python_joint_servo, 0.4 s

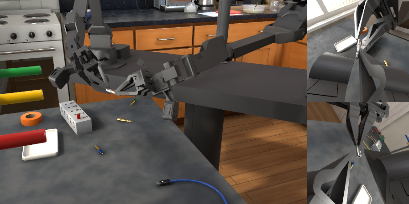R joints 24 27 101 103 37 -8, 535 -131 138, 42 82 -38, 54 11 83, 27. L joints 41 55 47 64 35 78, 540 -86 133, 23 -88 -42, -91 -4 -41, 5. Camera 1178 315 433, -83 -39 -40, -43 90 0
right.servo_j([0.414, 0.469, 1.765, 1.806, 0.646, -0.143])
right.gripper.move(0.027)
left.servo_j([0.715, 0.968, 0.814, 1.118, 0.610, 1.361])
left.gripper.move(0.005)

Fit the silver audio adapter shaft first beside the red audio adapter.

right.servo_j([0.417, 0.475, 1.757, 1.812, 0.641, -0.143])
right.gripper.move(0.006)
left.gripper.move(0.000)
